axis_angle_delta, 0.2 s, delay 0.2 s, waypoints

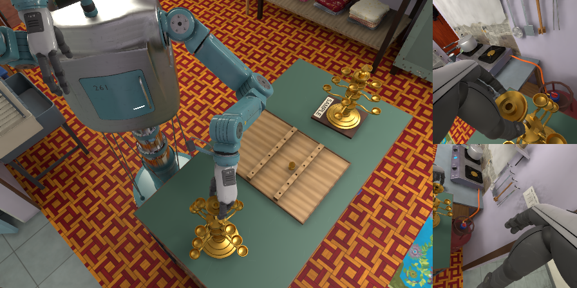R 287 -30 1455, 0 0 -100, 100 0 0, 96, tips 15 -12 123, 21 106 124, 4 106 125. L 544 260 1144, 5 -30 -95, -99 -17 0, 35, tips 15 -12 124, 15 -79 125, 6 -45 62. Base. Camera 865 263 1939, -54 3 -84, 15 99 -7

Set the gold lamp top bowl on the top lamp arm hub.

right position: 0.0 0.0 0.0; rotation: 0.98 -0.05 0.21 0.1
left position: -0.2 -0.8 -0.9; rotation: -0.71 0.25 -0.66 0.2; gripper: 2.0; thumb: 0.1 -1.7 -0.2; index: 0.2 1.7 -0.3; middle: 0.0 0.0 0.0
base: 0.0 0.0 0.0
